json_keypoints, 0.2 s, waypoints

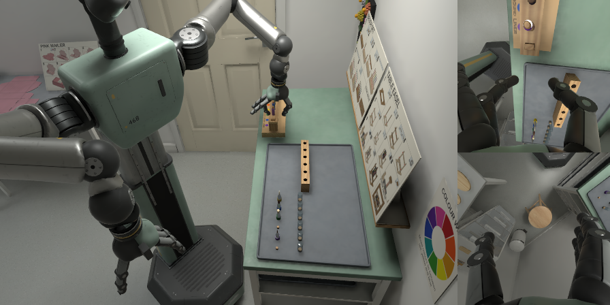R 488 -273 424, 0 0 -100, 0 100 0, 126, tips 0 -75 145, 23 74 147, 0 74 147, -23 74 147. L 160 544 176, -7 -4 -100, 79 61 -8, 47, tips 0 33 145, 23 -101 131, 0 -32 147, -23 -103 129. Base. Camera 932 -333 1114, -57 43 -70, 69 71 -12
{"right": {"points": [488.5, -272.9, 543.5, 488.3, -346.0, 423.6, 488.2, -199.9, 423.5], "thumb": [0.0, -75.3, 145.1], "index": [23.0, 73.6, 146.7], "middle": [0.0, 73.6, 146.7], "ring": [-23.0, 73.6, 146.7]}, "left": {"points": [168.3, 548.3, 295.9, 186.8, 564.6, 173.7, 133.7, 523.2, 178.8], "thumb": [0.0, 33.0, 145.2], "index": [23.0, -100.6, 130.8], "middle": [0.0, -32.1, 146.9], "ring": [-23.0, -102.7, 129.0]}, "base": [0.0, 0.0, 0.000]}

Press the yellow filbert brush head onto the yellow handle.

{"right": {"points": [488.6, -272.9, 543.7, 488.3, -346.0, 423.8, 488.3, -199.9, 423.7]}, "left": {"points": [202.9, 511.2, 284.6, 221.8, 527.3, 162.4, 168.4, 485.7, 167.5], "thumb": [0.0, 33.3, 145.1], "index": [23.0, -102.3, 129.1], "middle": [0.0, -32.2, 146.8], "ring": [-23.0, -103.5, 128.6]}, "base": [0.1, -0.1, 0.000]}
